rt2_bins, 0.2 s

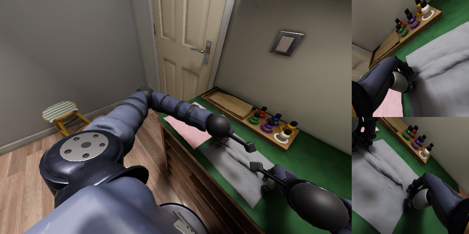R 422 -104 16, 1 0 -100, 100 0 1, 20, tips 15 29 125, 21 61 126, 4 68 125, -13 59 122, -28 69 110. L 472 94 16, 0 0 -100, -100 5 0, 19, tips 15 -30 125, 21 -63 126, 4 -64 126, -13 -59 122, -28 -64 109. Base. Camera 110 54 488, 52 47 -72, 67 -74 0

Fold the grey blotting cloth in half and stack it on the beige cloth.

0 125 128 128 127 128 130 225 129 131 128 128 131 128 128 126 128 128 126 128 128 125 128 126 128 128 128 128 128 224 128 126 128 128 126 128 128 131 128 128 130 128 128 131 128 128 128 128
